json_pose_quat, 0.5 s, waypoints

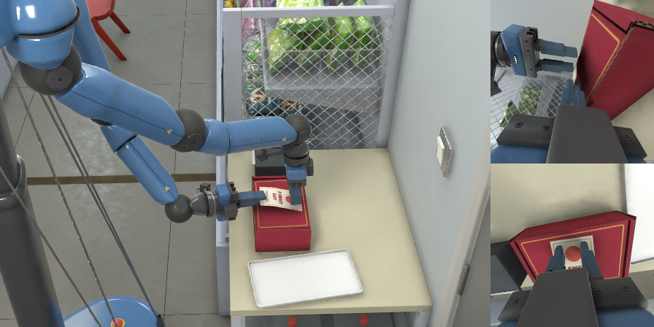R 621 -42 102, 3 -1 -100, -17 -99 0, 30. L 529 -28 100, 99 10 -9, -9 -1 -100, 0. Base. Camera 212 -1414 1407, 15 75 -64, 98 -20 -1
{"right": {"position": [0.621, -0.042, 0.102], "rotation": [0.002, 0.996, -0.086, 0.014], "gripper": 0.030}, "left": {"position": [0.529, -0.028, 0.100], "rotation": [0.498, -0.548, 0.496, -0.452], "gripper": 0.000}, "base": [0.000, 0.000, 0.000]}

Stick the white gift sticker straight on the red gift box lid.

{"right": {"position": [0.621, -0.042, 0.096], "rotation": [0.002, 0.996, -0.086, 0.015]}, "left": {"position": [0.529, -0.028, 0.096], "gripper": 0.013}, "base": [0.001, 0.000, 0.000]}
